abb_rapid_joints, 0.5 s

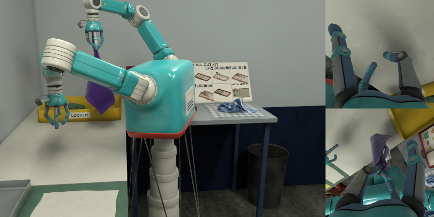R joints 146 44 -99 78 -36 99 30, 376 -73 436, -1 0 -100, -86 -52 1, 0, tips 0 -1 122, 76 0 122, 0 11 121, -76 0 122. L joints 116 78 -110 123 -71 70 87, 386 285 152, -1 -1 -100, 87 49 -1, 24, tips 0 19 123, 92 0 112, 0 -19 123, -95 0 109. Torso joints 378. Base. Camera -384 1455 573, 25 -93 -26, -97 -26 0
T_ROB_R: MoveAbsJ [145.6,43.7,-98.9,78.1,-35.8,99.0,29.7], vmax, fine, tool0;
T_ROB_R: g_MoveTo 0.0;
T_ROB_R: Set_thumb [0.0,-1.4,122.1];
T_ROB_R: Set_index [75.6,0.0,122.0];
T_ROB_R: Set_middle [0.0,11.5,121.2];
T_ROB_R: Set_ring [-75.6,0.0,121.6];
T_ROB_L: MoveAbsJ [116.1,78.5,-110.0,122.5,-70.5,70.1,86.7], vmax, fine, tool0;
T_ROB_L: g_MoveTo 24.3;
T_ROB_L: Set_thumb [0.0,19.2,123.1];
T_ROB_L: Set_index [92.1,0.0,112.2];
T_ROB_L: Set_middle [0.0,-18.5,122.8];
T_ROB_L: Set_ring [-95.3,0.0,109.4];
Set_torso [378.5];
Set_base [0.0,0.0,0.0];

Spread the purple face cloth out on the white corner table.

T_ROB_R: MoveAbsJ [148.5,35.3,-98.2,76.9,-31.5,94.8,44.9], vmax, fine, tool0;
T_ROB_R: Set_thumb [0.0,25.8,96.7];
T_ROB_R: Set_index [75.4,0.0,121.7];
T_ROB_R: Set_middle [0.0,-24.9,87.9];
T_ROB_R: Set_ring [-75.5,0.0,121.7];
T_ROB_L: MoveAbsJ [115.1,78.7,-110.0,119.8,-70.5,70.5,83.7], vmax, fine, tool0;
T_ROB_L: g_MoveTo 24.2;
T_ROB_L: Set_thumb [0.0,19.3,123.1];
T_ROB_L: Set_index [96.0,0.0,108.2];
T_ROB_L: Set_middle [0.0,-18.9,122.9];
T_ROB_L: Set_ring [-96.6,0.0,108.2];
